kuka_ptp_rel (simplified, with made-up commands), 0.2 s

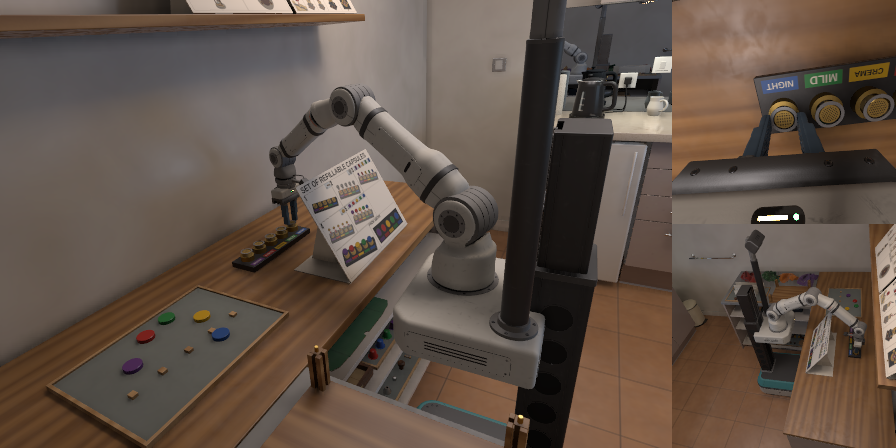R joints 16 50 75 0 56 -12, 691 -185 61, 0 0 -100, 8 100 0, 30. Torso joints 484. Base. Camera -135 900 625, 47 -79 -40, -87 -48 -8

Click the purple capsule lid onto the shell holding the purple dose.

PTP_REL {A1 -0.26, A2 -1.08, A3 0.03, A4 -0.01, A5 1.04, A6 0.26}
